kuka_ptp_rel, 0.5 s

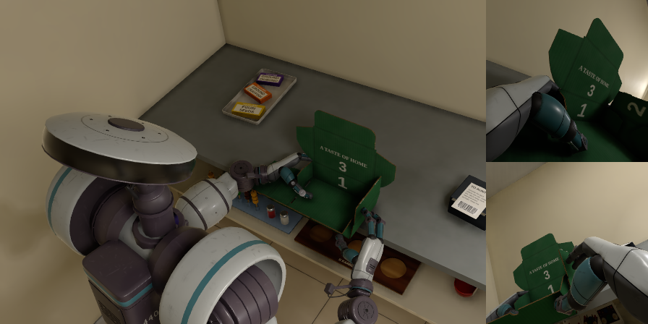R joints -10 12 -6 110 135 -20 -69, 531 -90 937, 54 82 -17, 73 -36 58, 84, tips 21 7 153, 30 115 155, 6 109 154. L joints 11 21 -7 89 105 -40 -26, 650 133 887, 18 -92 -36, -93 -3 -38, 95, tips 36 0 151, 30 -116 155, 6 -116 154. Torso joints 565. Base. Camera -254 -645 2215, 44 55 -71, 67 -73 -15

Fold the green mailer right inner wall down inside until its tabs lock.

R: PTP_REL {A1 0.86, A2 -4.99, A3 2.59, A4 -1.41, A5 -1.69, A6 -4.54, A7 -6.55}
R: GRIP(76.8)
R: SET_thumb({thumb_x -0.2, thumb_y -5.1, thumb_z 0.0})
R: SET_index({index_x -0.3, index_y -7.8, index_z -0.3})
R: SET_middle({middle_x 0.1, middle_y -5.4, middle_z 0.0})
L: PTP_REL {A1 -0.67, A2 -1.82, A3 1.87, A4 -0.42, A5 1.92, A6 -1.57, A7 -6.28}
L: GRIP(108.2)
L: SET_thumb({thumb_x 0.0, thumb_y 1.1, thumb_z -0.1})
SET_torso({t1 1.2})
